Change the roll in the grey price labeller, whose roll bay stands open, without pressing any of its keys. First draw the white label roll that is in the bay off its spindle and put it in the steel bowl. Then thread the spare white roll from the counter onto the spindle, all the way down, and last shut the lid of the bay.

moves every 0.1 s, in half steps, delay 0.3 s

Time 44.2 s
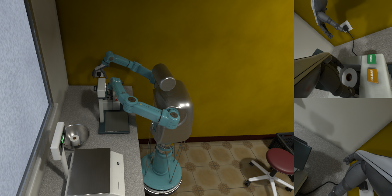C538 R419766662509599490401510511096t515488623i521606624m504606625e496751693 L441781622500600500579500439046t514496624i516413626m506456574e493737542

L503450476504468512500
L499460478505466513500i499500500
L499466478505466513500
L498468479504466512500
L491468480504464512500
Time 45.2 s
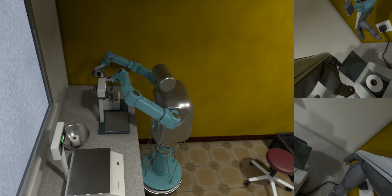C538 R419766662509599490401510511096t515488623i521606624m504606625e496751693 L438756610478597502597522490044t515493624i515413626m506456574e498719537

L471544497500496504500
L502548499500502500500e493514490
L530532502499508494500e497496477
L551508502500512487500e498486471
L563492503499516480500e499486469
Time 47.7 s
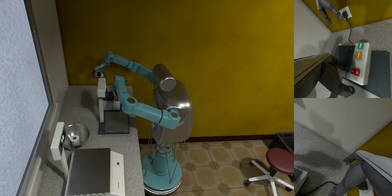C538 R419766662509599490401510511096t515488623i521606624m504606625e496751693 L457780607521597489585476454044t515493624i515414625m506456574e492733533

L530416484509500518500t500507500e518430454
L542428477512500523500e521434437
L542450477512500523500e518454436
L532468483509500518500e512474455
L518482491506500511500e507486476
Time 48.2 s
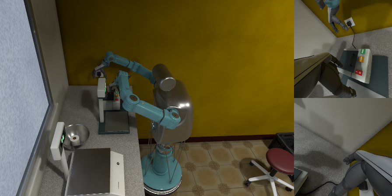C538 R419766662509599490401510511096t515488623i521606624m504606625e496751693 L462763605509599495587489453055t515500624i515406625m506456574e496720524

Le504492491
hold
hold
hold
hold
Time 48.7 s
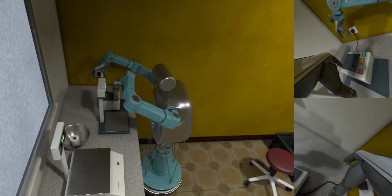C538 R419766662509599490401510511096t515488623i521606624m504606625e496750693 L466758602500600500588500452055t515501624i515406625m506456574e497716517

hold
L502500499
hold
L500500500
hold
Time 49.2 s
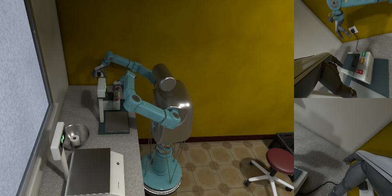C538 R419766662509599490401510511096t515488623i521606624m504606625e496750693 L466758602500600500588500452055t515501624i515406625m506456574e497716518

hold
hold
hold
hold
hold
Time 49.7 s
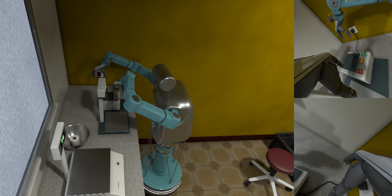C538 R419766662509599490401510511096t515488623i521606624m504606625e496750693 L466758602500600500588500452055t515501624i515406625m506456574e497716517

done
